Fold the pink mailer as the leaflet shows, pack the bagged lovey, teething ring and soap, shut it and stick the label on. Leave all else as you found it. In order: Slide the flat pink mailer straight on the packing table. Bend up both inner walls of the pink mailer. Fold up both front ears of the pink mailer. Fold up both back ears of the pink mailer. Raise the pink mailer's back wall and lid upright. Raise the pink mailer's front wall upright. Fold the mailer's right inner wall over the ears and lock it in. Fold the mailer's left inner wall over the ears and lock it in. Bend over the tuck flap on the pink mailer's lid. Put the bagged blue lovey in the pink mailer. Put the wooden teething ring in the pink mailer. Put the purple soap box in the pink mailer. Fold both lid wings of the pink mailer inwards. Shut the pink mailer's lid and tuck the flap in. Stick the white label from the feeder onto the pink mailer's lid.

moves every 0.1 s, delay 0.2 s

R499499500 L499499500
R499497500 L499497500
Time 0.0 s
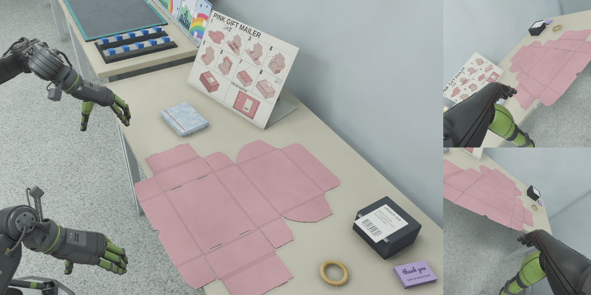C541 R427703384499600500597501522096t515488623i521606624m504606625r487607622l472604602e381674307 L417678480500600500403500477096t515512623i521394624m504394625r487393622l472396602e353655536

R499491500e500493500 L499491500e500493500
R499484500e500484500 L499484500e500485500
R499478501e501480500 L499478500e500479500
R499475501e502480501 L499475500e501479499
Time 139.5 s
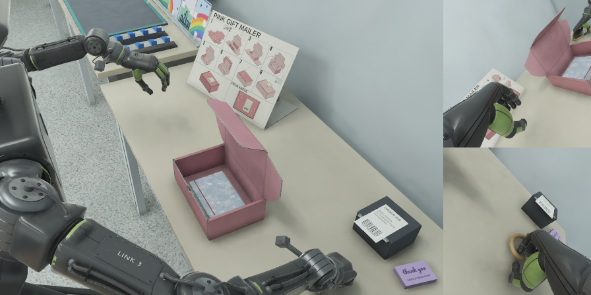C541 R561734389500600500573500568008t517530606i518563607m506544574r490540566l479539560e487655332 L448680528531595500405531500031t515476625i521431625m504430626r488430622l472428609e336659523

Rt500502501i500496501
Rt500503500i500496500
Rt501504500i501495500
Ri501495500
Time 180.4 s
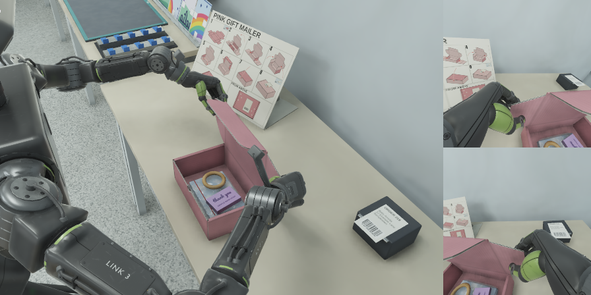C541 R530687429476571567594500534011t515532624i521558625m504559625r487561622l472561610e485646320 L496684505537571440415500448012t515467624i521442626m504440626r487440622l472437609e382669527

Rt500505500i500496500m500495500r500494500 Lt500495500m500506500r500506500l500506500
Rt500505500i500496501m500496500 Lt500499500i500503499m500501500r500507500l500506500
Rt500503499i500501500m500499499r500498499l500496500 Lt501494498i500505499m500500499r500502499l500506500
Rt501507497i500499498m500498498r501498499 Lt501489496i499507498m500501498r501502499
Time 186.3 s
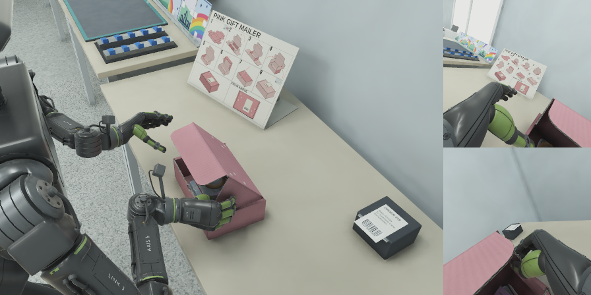C541 R501701429562541567577482439001t514538624i521557626m504552625r488551621l472550610e465690339 L457693489589546499489520403096t515512623i521396625m503394625r487396622l472397603e352684512

L511513529507529515500
L514490511506521510500l500501501
L517467494505515506500
R499502500 L519449484504512504500l501500500
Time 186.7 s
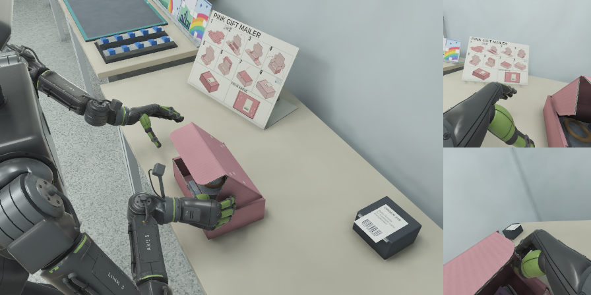C541 R501701430562541567577482439001t514539624i520557626m504552625r488551621l472550610e465690339 L458704506569565469443523421096t515512623i521394624m503393625r487393622l472396602e345654529

L521436477503511503500
L523429472503511503500l500499500
L525427467503510503500
L525427465503509504500
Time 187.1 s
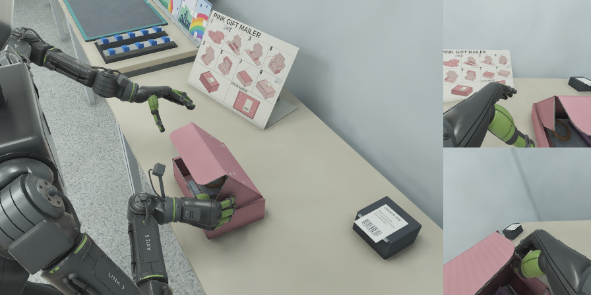C541 R501701430562541567577482439001t514538624i520557626m504552625r488551621l472550610e465690339 L466684500557572460427523435096t515512623i521394624m503393625r487393622l472396602e351645534

L525433465502509505500e567501505
L526442466501509506500e572492500
L526459468501508508500
L526476472502507512500
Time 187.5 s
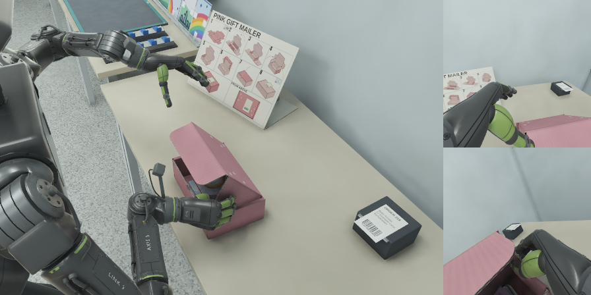C541 R501701430562541567577482439001t514538624i520556626m504552625r488551621l472550610e465690339 L477654485546577456417520448096t515512623i521394624m503393625r487393622l472396602e374647537

L530493474506507521500
L534507473510507530500e576467469
L534516474513507534500e573463459
L530520478515506533500e564469453
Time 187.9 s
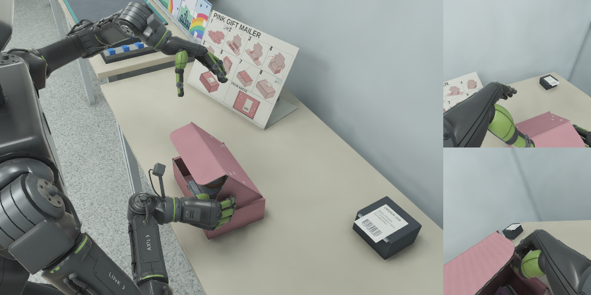C541 R501701430562541567577482439001t514538624i520556626m504552625r488551621l472550610e465690339 L488643473523587456409503459096t515512623i521394624m503393625r487393622l472396602e405640531

Re500499500 L525523482514505530500e553477449
L518529487511503523500e536491458
L508536491507502515500e520498474
L490545491e503510498
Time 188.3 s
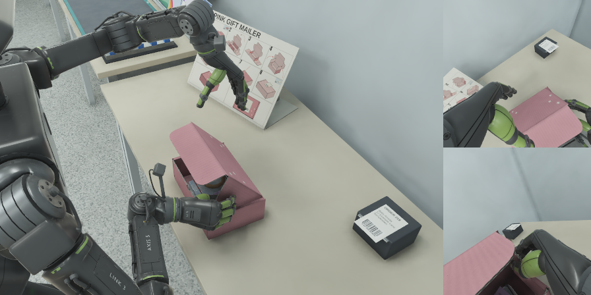C541 R501701430562541567578482439001t514538624i520556626m504552625r488551621l472550610e465690339 L499652464473593475413465465096t515512623i521394624m503393625r487393622l472396602e434627511

L479546490501500501500
L483530494
L494508498
L499500500
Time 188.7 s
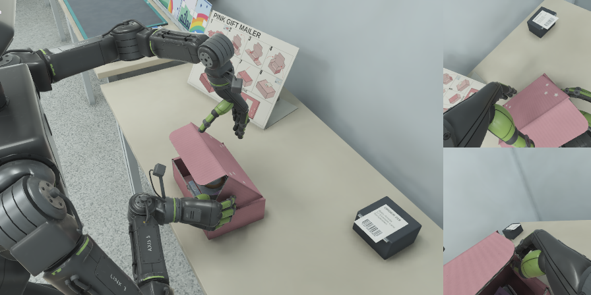C541 R501701430562541567578482440001t514538624i520556626m504552625r488551621l472550610e465690339 L497670459459589482418455463096t515512623i521394624m503393625r487393622l472395602e437631507

hold
hold
hold
hold
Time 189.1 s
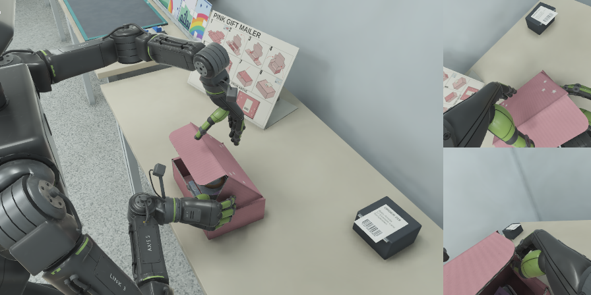C541 R501701430562541567578482440001t514538624i520556626m504552625r488551621l472550610e465690339 L496673459459590482418456463096t515512623i521394624m503393625r487393622l472396602e436632507

Rt500509497i500489496m500499500
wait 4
L495505499500499499500
L492512498
L490515498500499499500
L490515498
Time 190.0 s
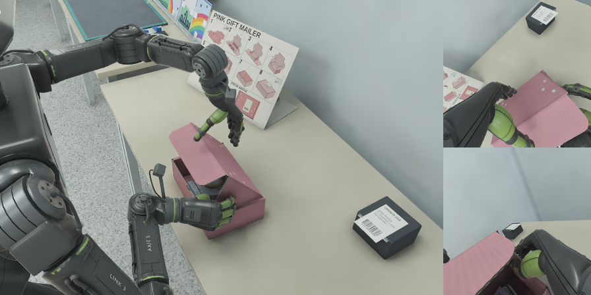C541 R501701430562542567578482440001t515538624i521556626m504552626r488551621l472550610e465690339 L495675458460590482418456463096t515512623i521394624m503393625r487393622l472396602e436633508

L490514498500499499500
L491513498
L494508499501499500500
hold
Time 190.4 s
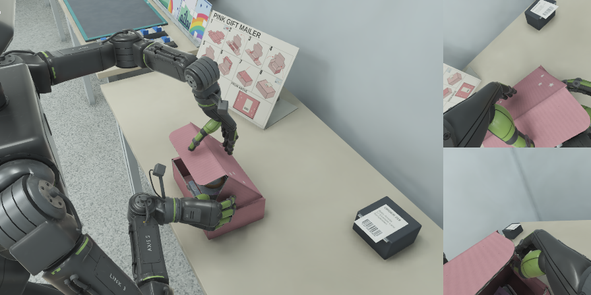C541 R501701430562542567578482440001t515538624i521556626m504552626r488551621l472550610e465690339 L491681458462590481418457462096t515512623i521394624m503393625r487393622l472396602e434637510

L499499500500500500500
hold
L499499500
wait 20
Rt499505498i499494498
Rt500501500i500499500m500499500
Rt500498500i500502500m500502500r500502500l500502500
Rt500496500i500504500m500504500r500504500l500504500
Rt500492500i500507500m500514501r500508500l500509500
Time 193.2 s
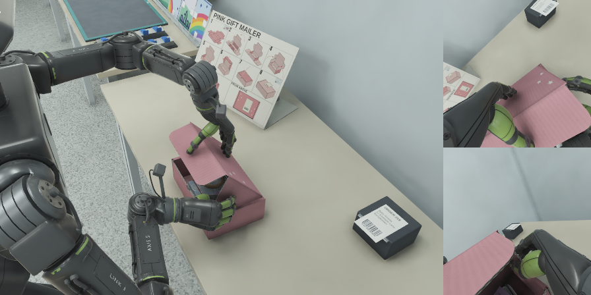C541 R501701430562542567578482440002t515538624i521557626m504552626r488551621l472550610e465690339 L490683457462590481418457461096t515512623i521394624m503393625r487393622l472396602e433639510

R499500500499500500500t500490500i500512499m500512499r500513500l500518500
R499499500i500507499m500510499r500512501l500515500
hold
Rm500502500
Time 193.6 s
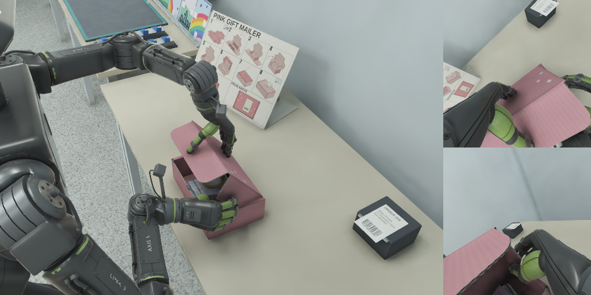C541 R501702430561542567578482440019t515530624i521565626m504563626r488560621l472561610e465690339 L490683457462590481418457461096t515512623i521394624m503393625r487393622l472396602e433638510

Ri500499500
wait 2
R498498498
R494496495
R489493489e489503490 Lt500499500
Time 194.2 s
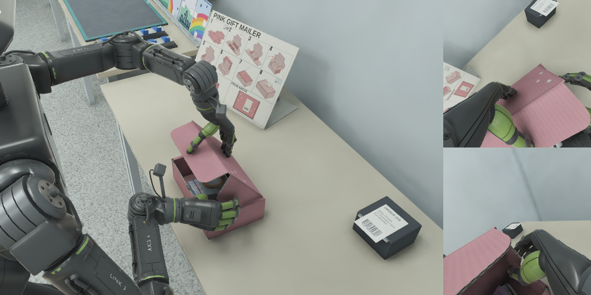C541 R501702430561543567578482440026t515526624i521567625m504568625r488568622l472570610e465690339 L490683457462590481418457461096t515512623i521394624m503393625r487393622l472396602e433638510

R482488482e483504483 Lt500497500
R479484474500500499500e480503476 Lt500496500
R480482466499500498500e483496468 Lt500496501
R496484469493498496500 Lm501501500
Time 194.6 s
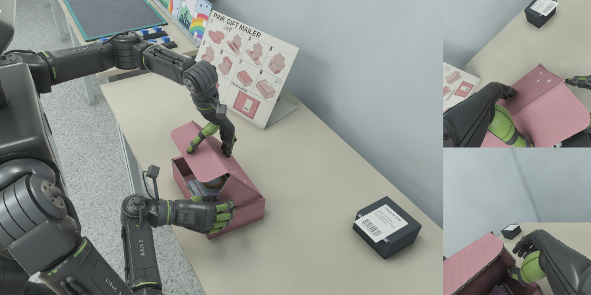C541 R496699425561543567578482440026t515526624i521567625m504568625r488568622l472570610e461691335 L490683457462590481418457461096t515511623i521394624m503393625r487393622l472396602e433638510

R531492490481495490500
R559498507473493486500 Lt500499500
R566497507475494489500e533472499
R564494501479495493500e530470497
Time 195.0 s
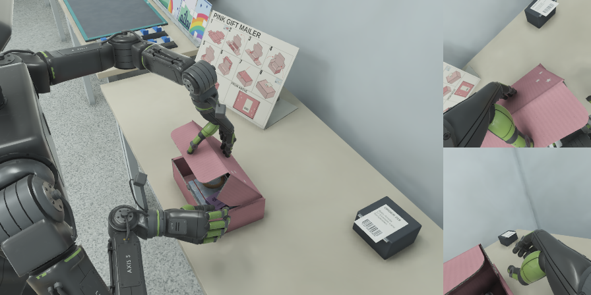C541 R498693414562547563578468447026t515526624i521567625m504568625r488568622l472570610e460686323 L490683457462591482418458461096t515509623i521394624m504393625r487393622l472396602e433638510

R562492497481495494500e524472496
R562490495482495495500e520473497
R562490493483494495500e518474499
R563491493482493493500e517476500 Lt500501501
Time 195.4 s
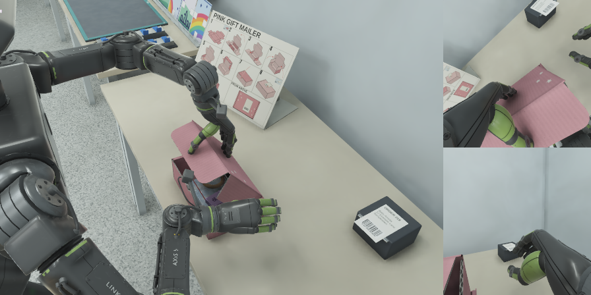C541 R527693415564558550576443470026t515526624i521567625m504568625r488568622l472570610e472674322 L490683457462590482418457461096t515509623i521394624m504394625r487393622l472396602e433638510

R563493494479490492500e516478503 Lt500502500
R563493494477486491500e515478505 Lt500503500
R563493493475482490500e516478509 Lm499501501
R552495494477483491500e515482512
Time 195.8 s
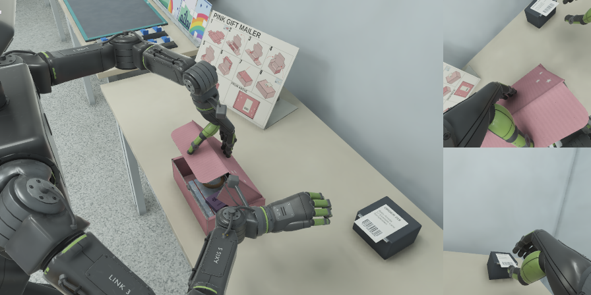C541 R555690412564565540572431497026t515526624i521567625m504568625r488568622l472570610e479663322 L490683457462590482418457461096t515510623i521394624m504394625r487393622l472396602e433638510

R527496497487490495500e509490509
hold
hold
hold
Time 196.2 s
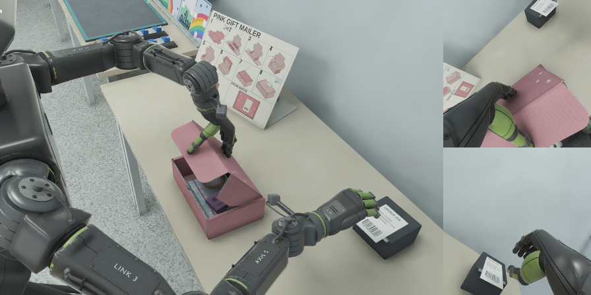C541 R576689409564569534560427533026t515526624i521567625m504568625r488568622l472570610e485655325 L491683457462591482418458461096t515513623i521394624m504394626r487393622l472396602e433638511

Lm500501500
hold
R499499502
R498499502
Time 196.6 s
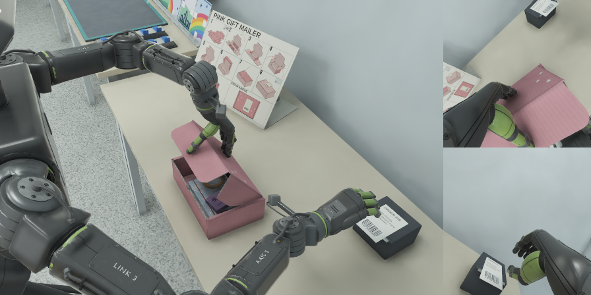C541 R576689409564569534560427534026t515526624i521567625m504568625r488568622l472570610e485655325 L490683457462591482418458461096t515512623i521394624m504394626r487393622l472396602e433638511

hold
Lm500501500
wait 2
Rt499498501i499504502m500498499
Rt499487502i498516503m501486489r500494497l501497499
Rt499474501i496527501m502476471r501477479l505481491
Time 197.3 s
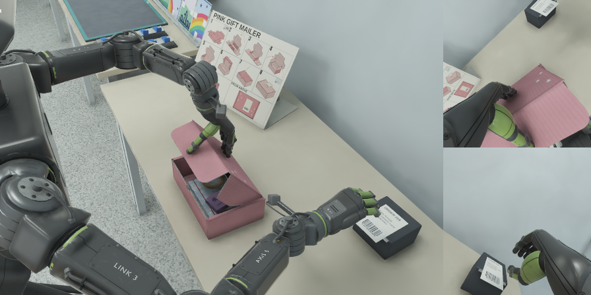C541 R576689409564569534560427534026t515526624i521567625m504568625r488568622l472570610e485656325 L490683457462591482418458461096t515513623i521394624m504394625r487393622l472396602e433638511

Rt500469499i495530497m502482463r502472458l507469472
Rt501475497i496521496m501491467r503484457l505476460
Rm501499480r501497470l502491463
Rm500500490r500501487l500500480
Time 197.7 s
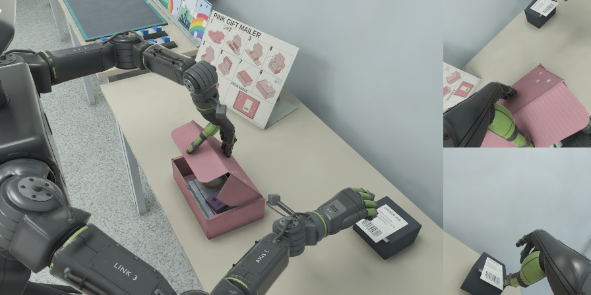C541 R576689409564569534560427533054t514502626i517595627m506544596r489543598l477548597e485656325 L490683457462591482418458461096t515513623i521394624m504394625r487393622l472396602e433638511

Rl500500495
Rm500500498r500500498l500500498
Rr500500498
hold
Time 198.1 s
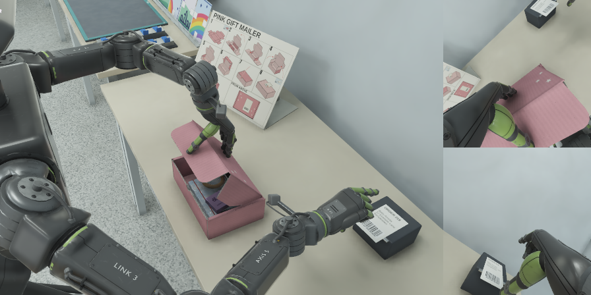C541 R576689409564569534560427533071t515488623i515603624m506543575r490540568l479538562e485656325 L490683457462591482418458461096t515513623i521394624m504394625r487393622l472396602e433638511

Rl500501499
Lm501501500
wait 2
Lm500501500
Rt500513501i500492501 L499499501t500492501i500508501m500509500r500508500l500506503
Rt500516501i500488501 L501497502499500502500t500488501i500512501m499513500r500512500l500509505
Rt500514501i500490500 L501497502499500501500t500501500i500515501m499513501r500511500
Rt500512500i500494499 L495503499502500495500i500513500m500513500r500511500l501505503
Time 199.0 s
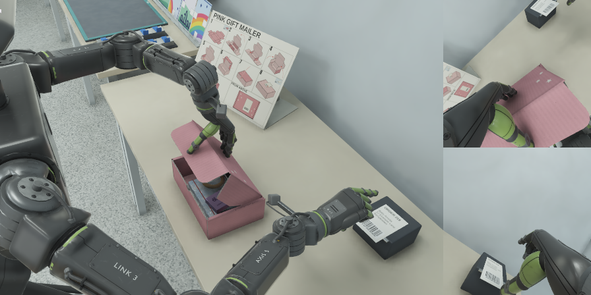C541 R576689409564569534560427533060t515496624i515597626m506543574r490540566l478539560e485656325 L491683457461590481419457461096t515509624i521398625m505398625r487399622l472399604e433638511

Rt500513500i500492499 L490507496505500490500t500499500i500502500m500503500r500505500l501506502
Rt500513500i500490500 L490507496505500490500t500485502i500500501m500498500l500504501
Rt500511500i500489500 L493506497504500491500t500483502i500500501m500497500r500501500l500503501
Rt500509500i500488500 L495507498504500491500t500489501i500503500m500501500
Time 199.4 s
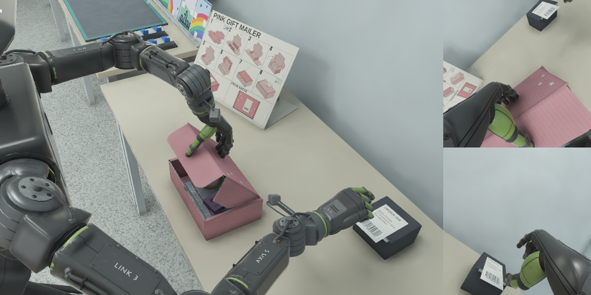C541 R576689410564569534560427534037t515513625i515585626m506543574r490540566l478539560e485656325 L489685457469594485415466459086t515509624i521409625m504409625r487410622l473408608e432639512

Rt500499500i500497500 L495509499504500491500
Rt500511498i501487498m500500498r500500498l501500499 L495510499505500490500i500504500m501500500e496503504
Rt500500499i500498500m500501500r499500500l501500500 L495511499506500489500t501494500i500505500m500501500r500503500l500502501
Rt501513497i501486497m500500499r500500499l500500499 L495511499506500488500t501493500m500502500
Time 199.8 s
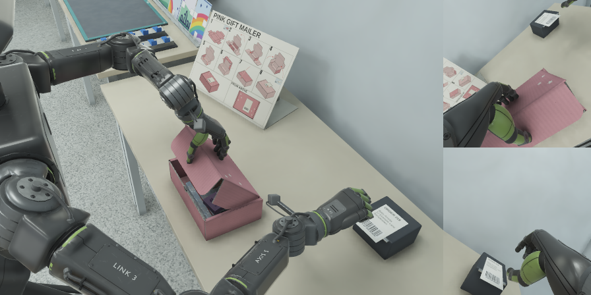C541 R576689409564569534560427533024t515520625i515575626m506543574r490540566l478539559e485656326 L488688456483598492411481458076t514500625i521411625m504408625r487411622l473410609e430641513

Rt500499500i500499500m500500501r500500501l500500501 L495510499506500488500
Rt499497501i499503500 L497509499505500489500t501492500i500504500m500503500r500503500l500504500
Rt499494502 L498508500504499490500i500504500m500503500r500504500l500504500
Ri499503501 L499507500504499491500t501493500i500504500m500503500
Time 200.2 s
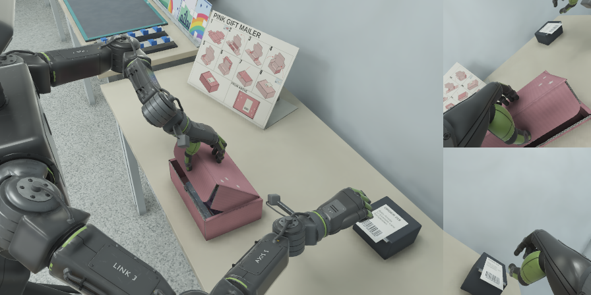C541 R576689409564569534560427533012t516528623i516565624m506543573r490540566l479539559e485656326 L487692456501600501410501457070t515497624i521415625m504410625r487414622l473412610e429643514

L499507500504500492500t501492500i500504500m500504500r500504500l500502500
L499506501503500493500i500504500l500502500
L498505501502500495500i500504500l500502500
L498504501502500496500t501493500m500502500r500502500l500502500
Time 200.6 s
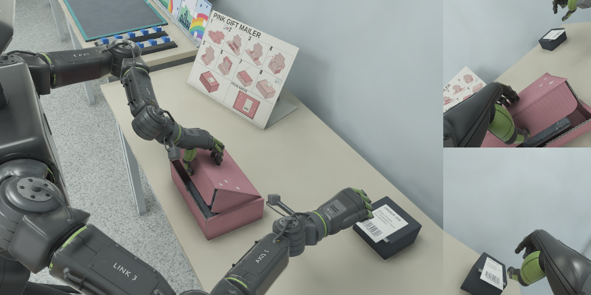C541 R576689409564569534560427533019t515523625i515570626m506544574r490540566l479539560e485656326 L487695456514599506411515457063t515494624i521417625m504414625r487419622l473416610e429646513

L498504501i500503500
L499502501501499499500e502498499
Lt501493501
Lt501495501i500502500
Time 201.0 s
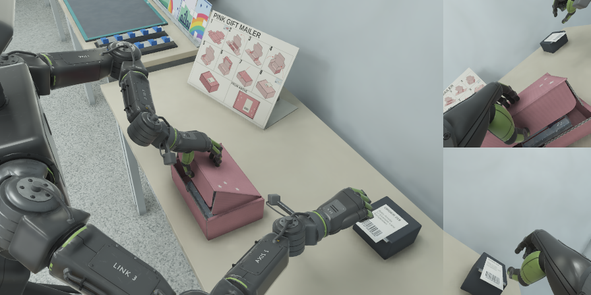C541 R576689409564569534560427533019t515523625i515570626m506544574r490540566l479539560e485656326 L487696455518598508412520458061t515492624i521418625m504416625r487420622l473419610e428648513

Lt501496500i500501500
Lt501498500m500499500
L499503501501500498500
L498505500502500497500t500498500i500501500
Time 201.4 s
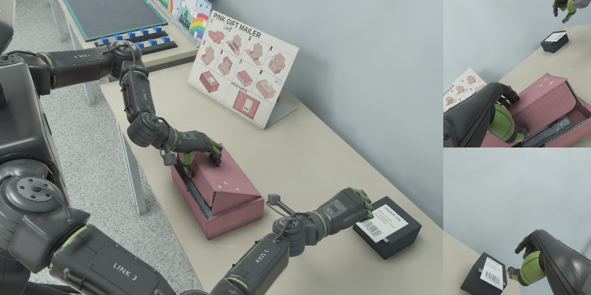C541 R576689409564569534560427533019t515523625i515570626m506544574r490540566l479539560e485656326 L487696456519598509412521458060t515492624i521418625m504416625r487421622l473419610e429647513

L496507500502500496500t500498500i501500500r500499500
L495509499502500496500
L495509499502500496500
L495509499502500496500t500495500i499503500
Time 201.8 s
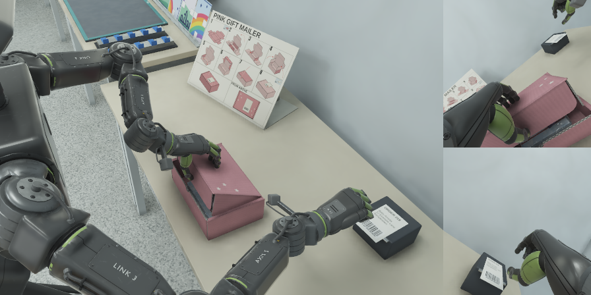C541 R576689409564569534560427533019t515523625i515570626m506544574r490540566l479539560e485656326 L486698455523597511413526458063t515494624i521417625m504415625r487420622l473419610e429648513

L496509499t500492500i499507500m500501500r500501500
L497508499t500491500m500502500
L497506500500500500500
Li500504500
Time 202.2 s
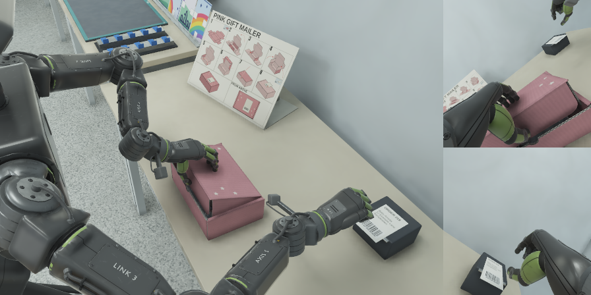C541 R576689409564569534560427533019t515523625i515570626m506544574r490540566l479539560e485656326 L485701454528595513414531459064t515494624i521417625m504414625r487419622l473419610e429651511

hold
hold
L499502502499499504500t500494500i500503500m500502500
L498503503497499508500t500498500i500501500m500501500r500501500
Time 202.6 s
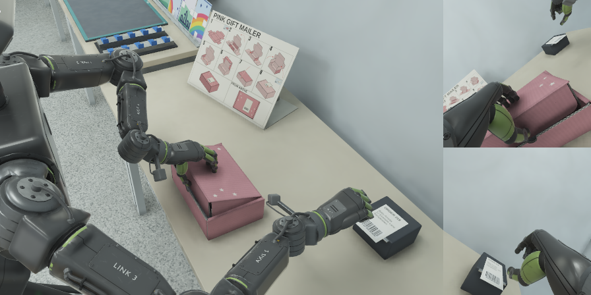C541 R576689409564569534560427533019t515523625i515570626m506544574r490540566l479539560e485656326 L484702454529595513414532459063t515493624i521417625m504414625r487419622l473419610e428652511

L496503502496499511500t500502500i500499500m500499500r500499500l500499500
L494502501495499512500t500503500i500497500m500497500r500496500l500497500e499494504
L493503500494500512500t500504500i500494500m500496500r500493500l500493500
L493504499494500512500t500506500i500490500m499493500r500487500l500490498
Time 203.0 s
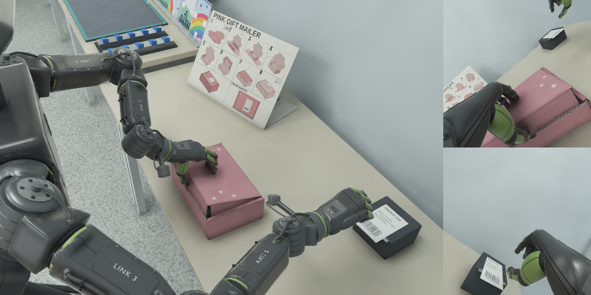C541 R576689409564569534560427533019t515523625i515570626m506544574r490540566l479539560e485656326 L483703454518598510412521457068t515496624i521415625m505412625r487419622l473418610e428652512

L492505498495500511500t500504500i500491500m499494500
L493505498495499511500i500494499l500494498
L495505499494499511500i500500499
L496503500494500510500i500502500
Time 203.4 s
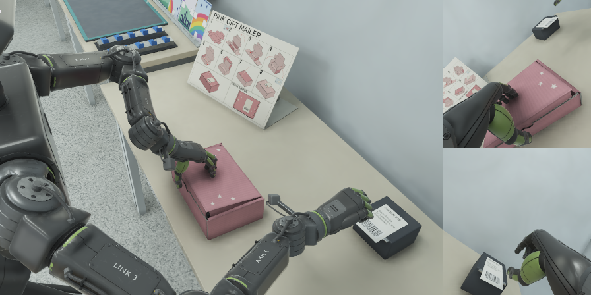C541 R576689409564569534560427533019t515523625i515570626m506544574r490540566l479539560e485656326 L480704453502600502410503457084t515501624i521404625m504401625r487406622l473410609e427651513

L497501501497500507500m500504501
L498501500499500503500m500505501
L498501500m499506501
Lm500507501
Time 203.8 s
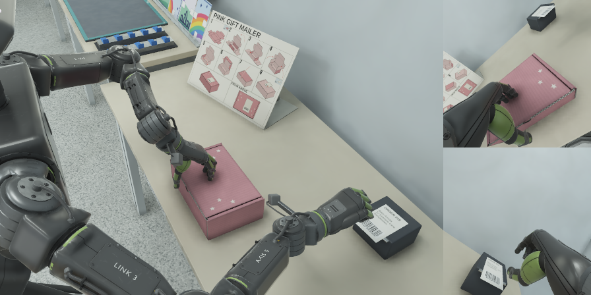C541 R576689410564569534560427534019t515523625i515570626m506544574r490540566l479539560e485656326 L479705453491599496411490456084t515501624i521405625m504400625r487405622l473405607e427651513

Lm500506501
L498502500
L498503500m500505500
hold
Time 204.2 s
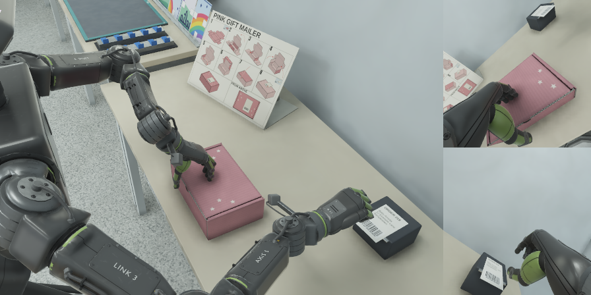C541 R576689409564569534560427533019t515523625i515570626m506544574r490540566l479539560e485656326 L479705452491599496411490456082t515501624i521405625m504404625r487405622l473405607e427651513

L499502500
L498502500
L498503500m500501501
Lm501500501
hold
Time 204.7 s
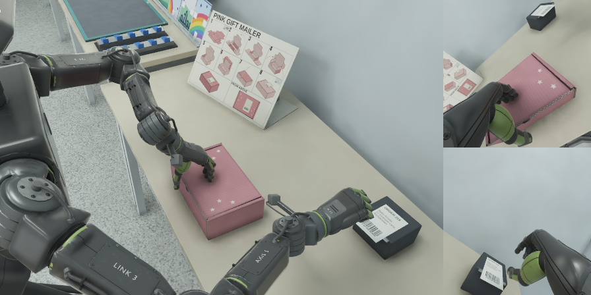C541 R576689409564569534560427533019t515523625i515570626m506544574r490540566l479539560e485656326 L479706452491599496411490456080t515501624i521405625m503407625r487405622l473405607e427651513

Lm501499501
hold
L499499500500500500500t500494500i500506500m500506501r500504500l500505502
L499497500m500505500
L498493501499500501500t500494500i500506500m500505500r500504500l500505501
L498481501t500494500i500506500m500505500r500504500l500505501
L500472505500502500500t500494500i500506500m500505500r500504500l500504500
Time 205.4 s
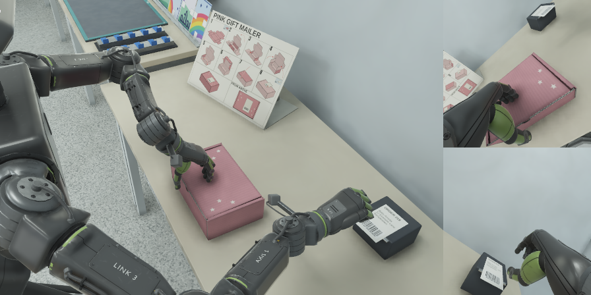C541 R576689409564569534560427533019t515523625i515570626m506544574r490540566l479539560e485656326 L479706452491600496411490456071t515497624i521410625m504412626r487408622l473409609e427651513

L507474523500512498500t500495500i500506500m500505500r500504500l500505500
L513480544500522497500t500495500i500505500m500505500r500504500
L515483555500526496500t500496500i500505500m500505500r500504500l500504500
L515484556500527495500t500496500i500505500m500505500r500505500l500504500e457480530
